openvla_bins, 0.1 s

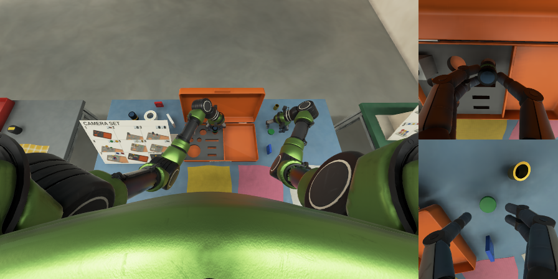R 397 -69 967, 0 36 93, 97 22 -9, 59, tips 0 -39 146, 12 38 147, -12 37 147. L 36 -67 949, 0 37 93, 100 7 -3, 26, tips 0 22 145, 12 -21 146, -12 -20 146. Base. Head 0 69. Camera 939, 0 -36 -93

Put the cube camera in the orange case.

127 128 127 128 128 128 121 128 128 128 128 128 128 128 128 128 128 129 130 128 128 128 22 128 128 128 128 128 128 128 128 128 128 128 128 128 128
